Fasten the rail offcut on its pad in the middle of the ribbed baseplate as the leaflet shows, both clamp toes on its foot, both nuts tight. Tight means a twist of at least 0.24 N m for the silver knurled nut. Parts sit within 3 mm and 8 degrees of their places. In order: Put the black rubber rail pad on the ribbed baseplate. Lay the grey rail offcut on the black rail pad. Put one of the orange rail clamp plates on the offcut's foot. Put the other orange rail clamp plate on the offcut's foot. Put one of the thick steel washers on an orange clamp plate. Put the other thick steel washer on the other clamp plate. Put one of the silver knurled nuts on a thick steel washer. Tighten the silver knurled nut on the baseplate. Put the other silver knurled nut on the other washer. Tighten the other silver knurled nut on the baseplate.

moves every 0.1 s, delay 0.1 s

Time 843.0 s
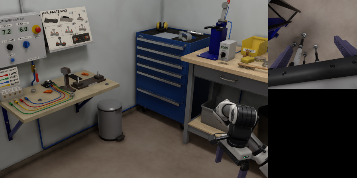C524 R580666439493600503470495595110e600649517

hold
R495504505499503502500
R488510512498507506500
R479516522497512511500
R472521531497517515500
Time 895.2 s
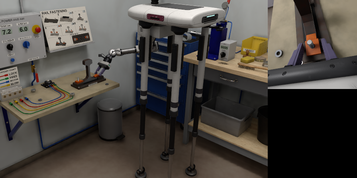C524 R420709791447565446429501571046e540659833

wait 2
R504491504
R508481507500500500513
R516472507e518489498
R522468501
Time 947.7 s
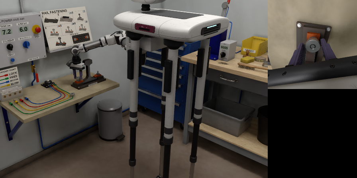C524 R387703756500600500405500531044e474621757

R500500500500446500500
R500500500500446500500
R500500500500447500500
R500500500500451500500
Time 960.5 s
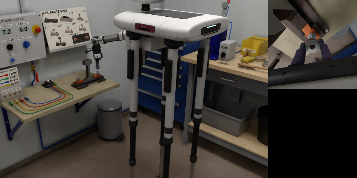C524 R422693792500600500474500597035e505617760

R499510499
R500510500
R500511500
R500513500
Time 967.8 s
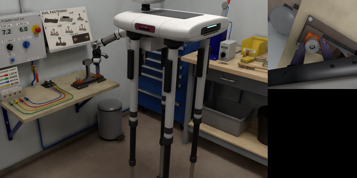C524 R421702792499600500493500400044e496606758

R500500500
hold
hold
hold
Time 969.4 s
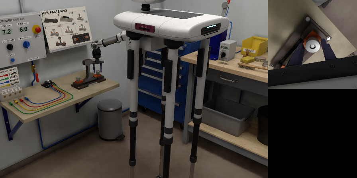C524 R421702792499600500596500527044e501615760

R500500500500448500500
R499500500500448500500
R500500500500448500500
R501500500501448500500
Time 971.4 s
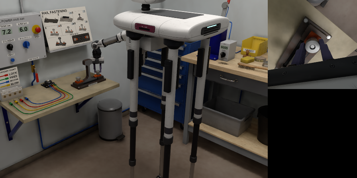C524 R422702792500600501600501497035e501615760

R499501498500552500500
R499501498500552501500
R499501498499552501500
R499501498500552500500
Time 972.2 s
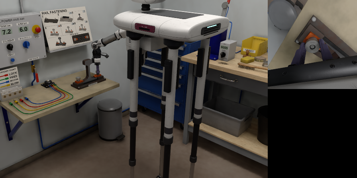C524 R422702792499600501505501400035e497607758

R498501499500510500500
hold
hold
hold
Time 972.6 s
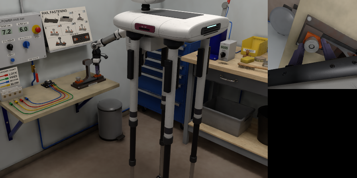C524 R421702792500600500491500400044e496606758

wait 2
R500500500500477500500
R500500500500453500500
R500500500500444500500
R500500500500444500500
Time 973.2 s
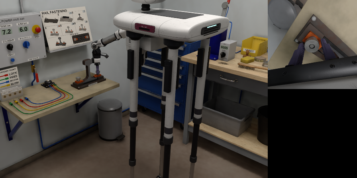C524 R421702792499600501514501401044e497608758

R500500500500443500500
R500500500500443500500
R500500500500444500500
R500500500500444500500
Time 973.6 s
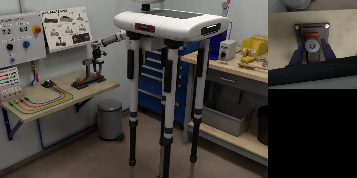C524 R421702792499600500583501444044e500612759

R500500501500443500500
R500501500500443500500
R499500500500444500500
R500500500500444500500
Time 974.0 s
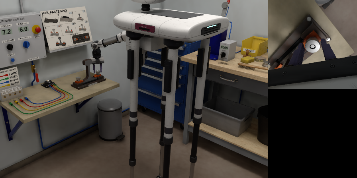C524 R421702792499600500594501534044e502616760

R500500500500443501500
R500500500500443501500
R500500500500443500500
R500500500501446500478
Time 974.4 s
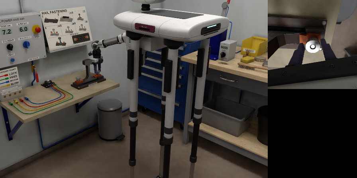C524 R421702792499600500548500588044e503619761

R500500500501461500500
R500500500500482500500
R500500500499514500500
R500500499499541500500
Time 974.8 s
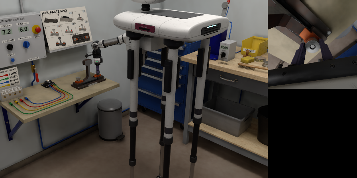C524 R421702792499600501484499599036e504621761

R500500499499554500500
R500500499499556500500
R500500499499557500500
R500500499499557500500
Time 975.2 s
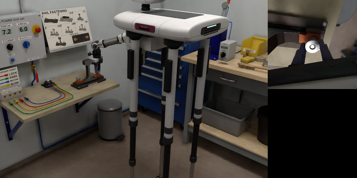C524 R421702792499600501550500587034e503619761

R500501499499557500500
R500501499499557501500
R500501498499557501500
R499501498499557501500
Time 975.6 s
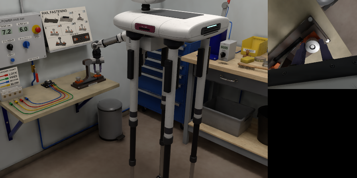C524 R422702792500600501598500521034e501615760

R499501498500557501500
R499501498500556501500
R499501498500556501500
R499501498500556501500
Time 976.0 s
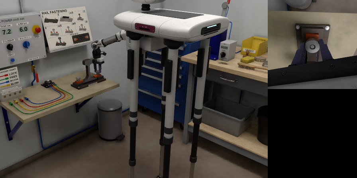C524 R422702792500600501581500442034e500612759

R499501499500557501500
R499501499500554500510
R499501499500539500500
R499501499500523501500
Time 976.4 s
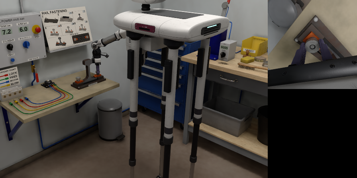C524 R422702792500600500513500401034e497607758

R499501499500510501500
hold
hold
hold
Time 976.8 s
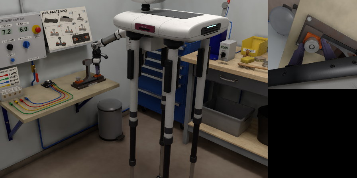C524 R421703792499600500492500400044e496606758

hold
R500500500500477500500
R500500500500454500500
R500500500500444500500
R500500501501444500500
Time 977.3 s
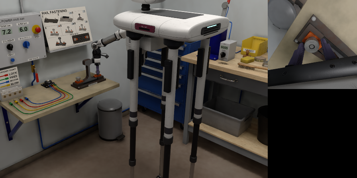C524 R421703792499600500524500403044e498608758

R500500500501444500500
R499499500500443500500
R500500500500443500500
R500500500500443500500
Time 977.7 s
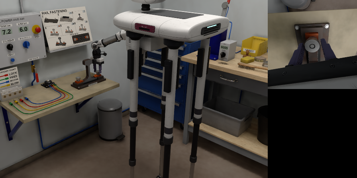C524 R421702792499600500588501453044e500612759

R500500500500444500500
R500500500500444500500
R499500500500443500500
R500500500500443500500
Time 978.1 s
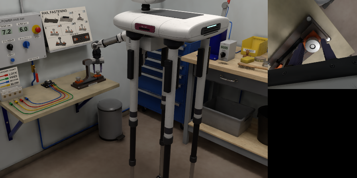C524 R421702792499600500594501533044e502616760

R500500500500444501500
R500500500500444500500
R500500500500443500500
R499500500500446500478
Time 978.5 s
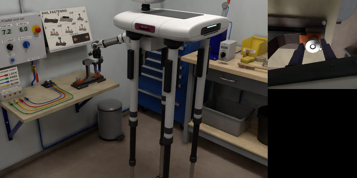C524 R421703792499600500548500588044e503619761

R500500501500461500500
R500500500500481500500
R500500500500513500500
R500501500500541500500
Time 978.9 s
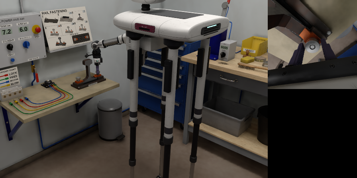C524 R421702792499600500484500599044e504621761

R500500499500554500500
R500500499500557500500
R500500499500557500500
R500501499500557500500
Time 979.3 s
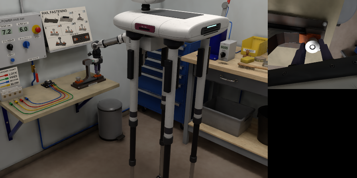C524 R421703792499600500550500586035e503619761

R500501499500556500500
R500501498500556500500
R500501498500557500500
R500501498500557500500
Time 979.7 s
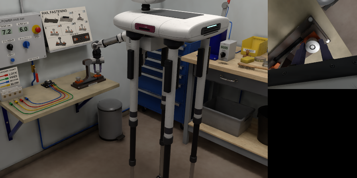C524 R421703792499600500595501531034e502616760

R499501498499556500500
R499501498499556500500
R499501498499557500500
R499501498500557500500
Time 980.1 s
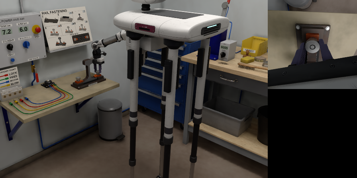C524 R422703792499600501581501442034e500612759

R499501498500557500500
R499501498500554500510e495494498
R499501499500539500509
R498501499499522501500
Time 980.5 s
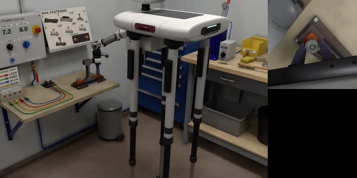C524 R422703792500600501522501402034e498608758

R498501499500510501500
R499501499500503500500
hold
hold
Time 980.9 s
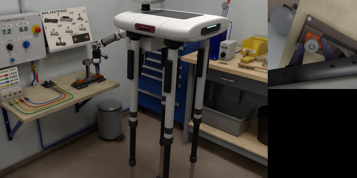C524 R421703792499600501491501400043e497607758

hold
hold
R500500500500478500500
R500500500500456500500
R499500500500447500500
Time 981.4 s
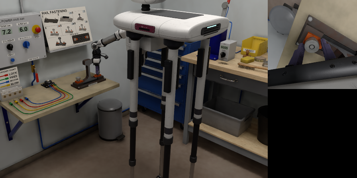C524 R421703792500600500503500400043e497608758

R500500500500447500500
R500500500500447500500
R500500500500446500500
R499500500500446500500
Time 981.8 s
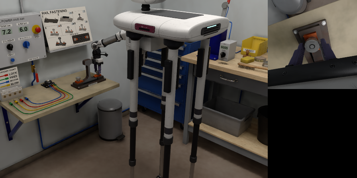C524 R422703792500600500573501431043e500612759

R500500501500447500500
R500500500500447500500
R500500500500447501500
R499500500500447501500
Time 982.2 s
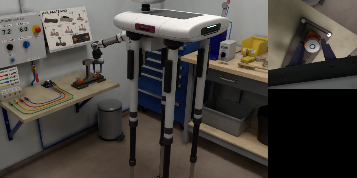C524 R421703792500600500600500503043e501616760

R500500500500446500500
R500500500500446500500
R500500500500447500500
R500500500500447500500
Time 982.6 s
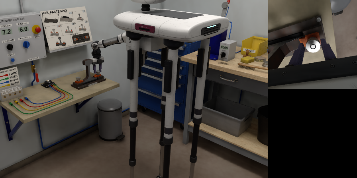C524 R421703792499600500575501567043e503619761

R500500500501447500500
R500500500501447500500
R500500500500450500500
R500500500500468500500
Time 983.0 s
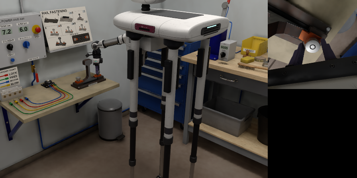C524 R421703792499600501496499600043e504621761

R500500500500488500500
hold
R499500500500500500478
hold
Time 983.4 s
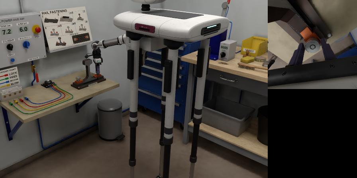C524 R421703792499600500468500595043e504622761

hold
hold
hold
hold
R501500500500504500500
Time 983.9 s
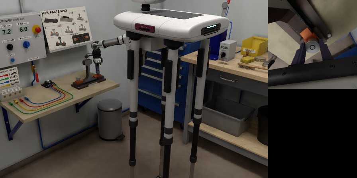C524 R421703792499600500468499595034e504622761

R501500500500523500500
R501500500500543500500
R501500500499552500500
R501500499499554500500
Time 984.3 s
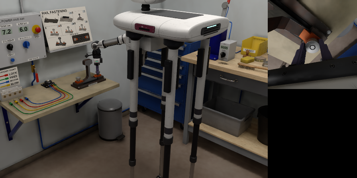C524 R421703792499600500490499599034e504621761

R501500499499555500500
R501500499499555500500
R501500498499555500500
R500500498500556501500
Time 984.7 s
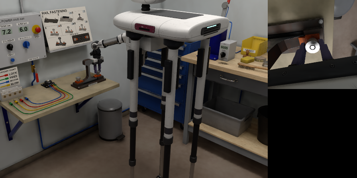C524 R421703792499600501571500571034e503619761

R500500498500555501500
R500501498499555501500
R500501497499555501500
R499501497499555501500
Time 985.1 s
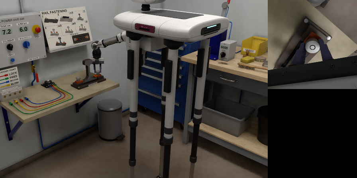C524 R422703793500600501600500498034e501615760

R499501497499555501500
R499501497499555501500
R499501498500557501500
R500501499499553500500
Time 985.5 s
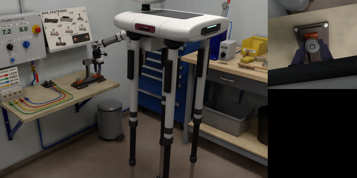C524 R421703792499600501569501428036e500612759

R501501500500534500500
hold
R501500499500504500500
hold
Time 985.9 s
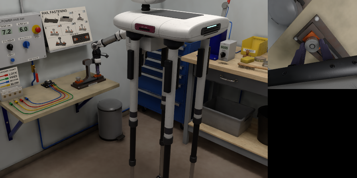C524 R421703792499600501527501404035e498609759

hold
R501500499500501500513
hold
hold
hold
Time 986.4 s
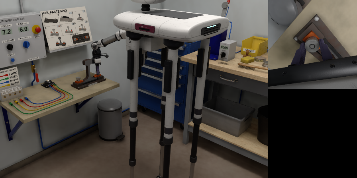C524 R421703792499600501526501404035e498609759

R501500500
hold
hold
hold
R500489500
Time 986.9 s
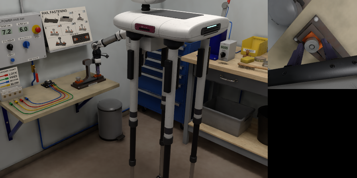C524 R421703792499600501526501403048e498609759

R501477499500500500522
R504466496502500502500
R507461492505500506500e529476491
R513461487509500510500e549484491
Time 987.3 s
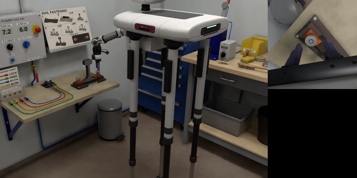C524 R422692791497600503525504403063e501604757

R517463483512500512500e561495490
R518464482513500513500e564504488
R517465481513500513500e561512486
R516466482512500513500e556517485
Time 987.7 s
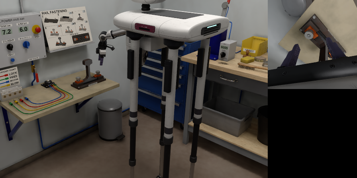C524 R430676784479596520523525406070e525600753

R515469484511500512500e549520485
R512476489509500509500e535514487
R508484492506500506500e522504489
R504492496503500503500e510500494
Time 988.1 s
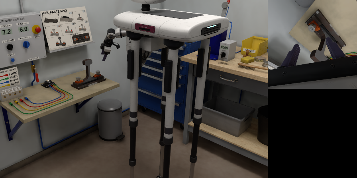C524 R436664778465587534518542411070e545606747

hold
hold
hold
hold
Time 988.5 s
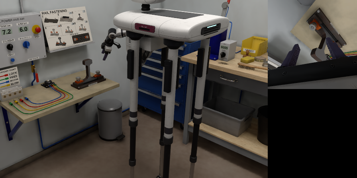C524 R436663777464586535517544412070e547606745

hold
hold
hold
hold
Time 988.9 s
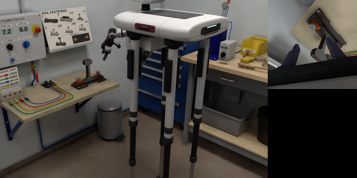C524 R436663777464586535517543412070e547606745

hold
hold
hold
hold
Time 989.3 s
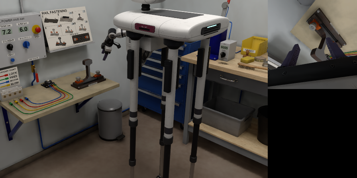C524 R436663777464586535517543412070e547606745

done
